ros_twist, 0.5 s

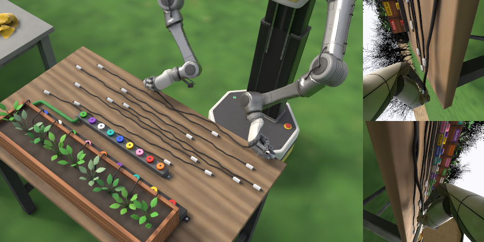R 589 -331 42, -2 -89 -45, 100 -1 -3, 1, tips 17 39 135, 17 64 136, 7 48 72, -11 45 63. L 591 324 43, 0 89 -45, -100 1 4, 1, tips 17 -39 134, 17 -64 135, 7 -48 72, -11 -44 63. Base. Camera 1549 577 1340, -52 -38 -77, -61 79 2

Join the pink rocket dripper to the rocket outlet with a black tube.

right_twist: {linear: {x: -0.001, y: 0.004, z: 0.019}, angular: {x: 0.00, y: 0.00, z: 0.00}}
right_gripper: {position: 0.000}
right_thumb: {thumb_x: -0.002, thumb_y: -0.012, thumb_z: 0.005}
right_index: {index_x: -0.003, index_y: 0.012, index_z: 0.005}
right_middle: {middle_x: 0.000, middle_y: 0.001, middle_z: -0.006}
right_ring: {ring_x: 0.000, ring_y: 0.002, ring_z: -0.004}
left_twist: {linear: {x: -0.001, y: -0.005, z: 0.021}, angular: {x: 0.00, y: 0.00, z: 0.00}}
left_gripper: {position: 0.000}
left_thumb: {thumb_x: -0.003, thumb_y: 0.005, thumb_z: 0.003}
left_index: {index_x: -0.001, index_y: -0.005, index_z: 0.003}
left_middle: {middle_x: 0.000, middle_y: -0.001, middle_z: -0.007}
left_ring: {ring_x: 0.000, ring_y: -0.004, ring_z: -0.005}
cmd_vel: {linear: {x: 0.000, y: 0.000}, angular: {z: 0.000}}
